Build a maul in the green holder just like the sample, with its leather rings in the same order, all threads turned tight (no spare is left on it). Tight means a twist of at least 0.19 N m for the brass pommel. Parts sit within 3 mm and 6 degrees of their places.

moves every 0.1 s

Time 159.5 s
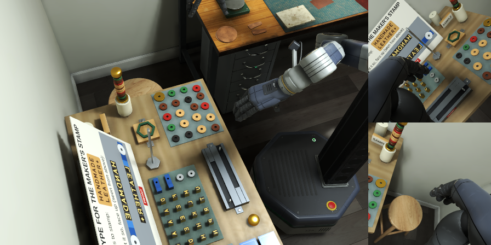C557 R518719503500600500400500494096t515488623i521606624m504606625r487607622l472604602e584715554 L552728412500600500600500506096t515512623i521394624m504394625r487393622l472396602e613718463

R501499499 L501500499
L502494494500501501500
L502484485500502503500
L503475476500503505500e462480494
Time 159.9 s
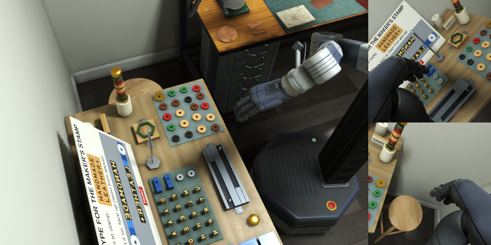C557 R518719504500600500400500494096t515488623i521606624m504606625r487607622l472604602e584715553 L553723408497600500600503504096t515512623i521394624m504394625r487393622l472396602e608716462

L503468470501504506500e451461496
L504465467501504506500e446443494
L504464467500504506500e450434489
L504464467500504506500e456431482
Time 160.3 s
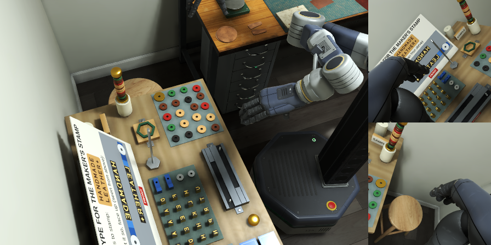C557 R518719503500600500400500494096t515488623i521606624m504606625r487607622l472604602e584715554 L553708394488599501599512498096t515512623i521394624m504394625r487393622l472396602e587694459

L504464467500504507500e464429474
L504465467500504507500e474428471
L504465467500505506500e483428468
L504468470500504505500e492438469
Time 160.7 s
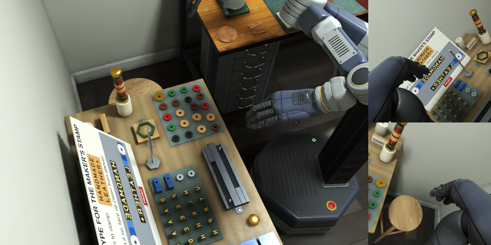C557 R518719503500600500400500494096t515488623i521606624m504606625r487607622l472604602e584715554 L554693380478598502597522492096t515512623i521394624m504394625r487393622l472396602e574662446

L503473476500503505500e495460473
L502483485e497481482
L502493494
L501499499500500501500
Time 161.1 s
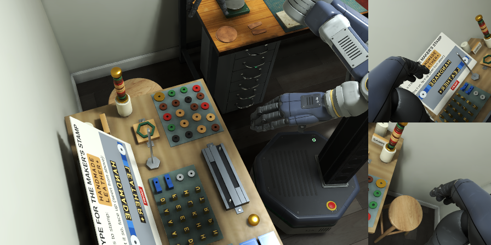C557 R518719503500600500400500494096t515488623i521606624m504606625r487607622l472604602e584715554 L555687374475597503596525490096t515512623i521394624m504394625r487393622l472396602e573651438

hold
L501500500500500500500
Le497508499
Le493517497
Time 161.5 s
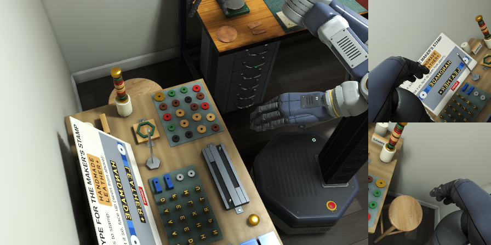C557 R518719503500600500400500494096t515488623i521606624m504606625r487607622l472604602e584715554 L555687375475597503596526490096t515512623i521394624m504394625r487393622l472396602e573652437

Le491522495
hold
hold
hold
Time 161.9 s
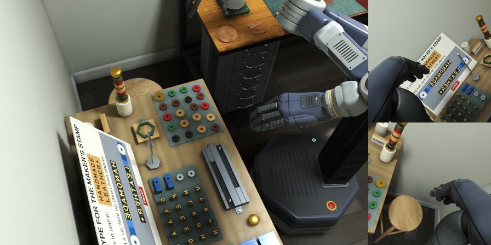C557 R518719503500600500400500494096t515488623i521606624m504606625r487607622l472604602e584715554 L555687375475597503596526490096t515512623i521394624m504394625r487393622l472396602e570657436

hold
B504501504
B513502511
B523504520
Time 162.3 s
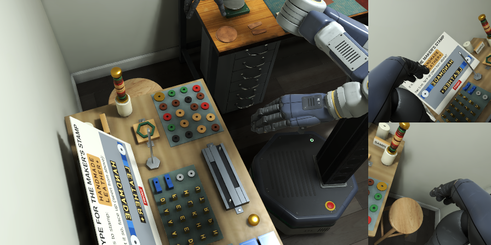C557 R515719500500600500400499491096t515488623i521606624m504606625r487607622l472604602e580715552 L555686372474597502596526492096t515512623i521394624m504394625r487393622l472396602e568657434

B532506528
B540508535
B546509540
B549509543
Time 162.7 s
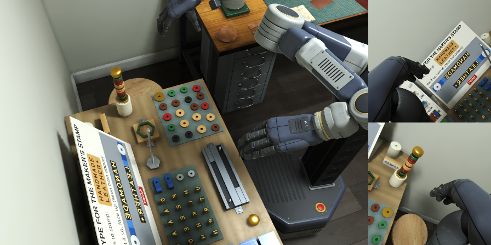C557 R492720479500600500402500480096t515488623i521606624m504606625r487607622l472604602e555715539 L545687356475597499597525502096t515512623i521394624m504394625r487393622l472396602e555658421

B549510543
B548510542
B544509539
B538507535
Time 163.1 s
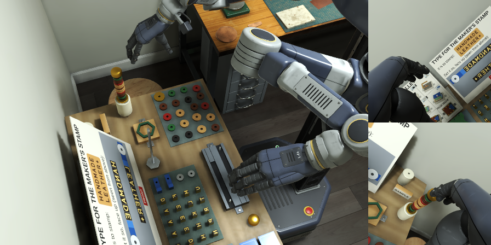C557 R471719452500600500405500468096t515488623i521606624m504606625r487607622l472604602e525715520 L539687337475597496596525515096t515512623i521394624m504394625r487393622l472396602e541657403

B531506528
B522504519
B512502510
hold
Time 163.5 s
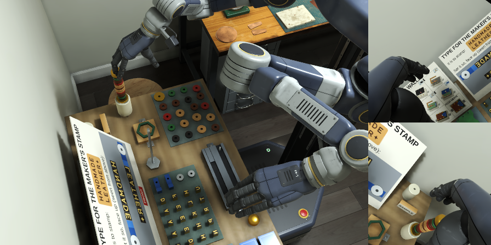C557 R464719440500600500407500464096t515488623i521606624m504606625r487607622l472604602e512715509 L538687329475597495595525519096t515512623i521394624m504394625r487393622l472396602e535657393

hold
hold
hold
hold
